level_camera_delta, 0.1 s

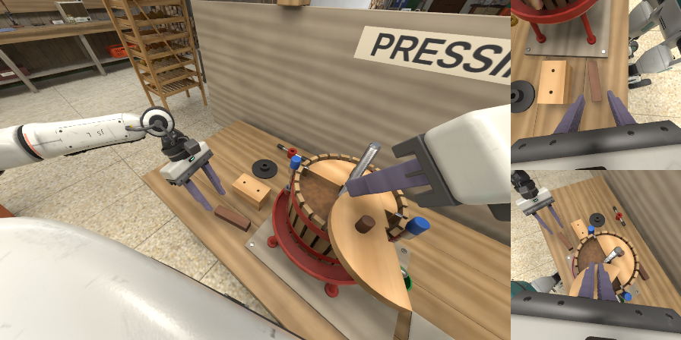R 154 197 152, -13 88 45, 96 0 27, 7. L -124 440 290, 36 92 -19, -47 0 -88, 54. Base. Camera 529, 0 73 68, 100 0 0

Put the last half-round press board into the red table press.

R504477480492514498537 L500500500 B500500500
